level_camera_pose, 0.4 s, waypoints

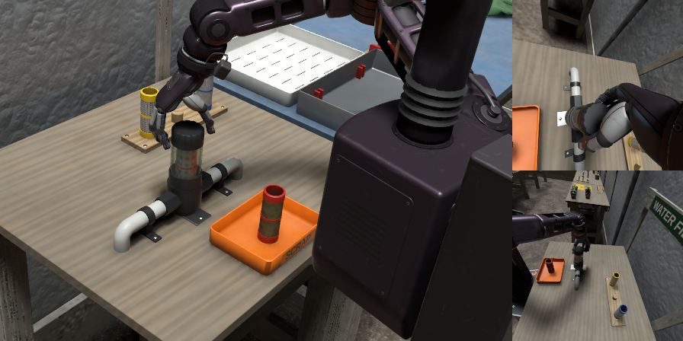R -50 608 1011, 34 94 6, -93 35 -16, 65, tips 13 1 104, 18 77 106, 3 78 105, -11 78 102, -23 79 90. Camera 765, 6 55 83, 99 -11 0
R487652503534594506407535484065t500500500i500500500m500500500r500500500l500500500

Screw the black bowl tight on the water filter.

R487652503513594532464534413065t500500501
